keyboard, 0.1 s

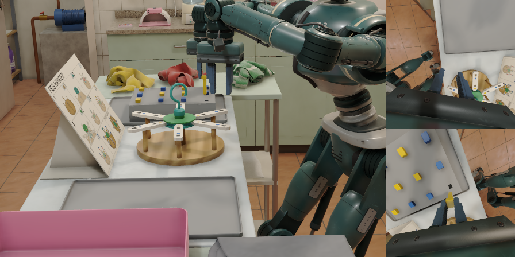R 23 535 2149, 0 100 1, 98 0 -22, 17. L 59 438 1605, 0 100 0, -95 0 30, 30. Base. Camera 697, -1 32 95, 100 3 0

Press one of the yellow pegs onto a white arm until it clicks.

R> a4 r2 s12 e10 x17
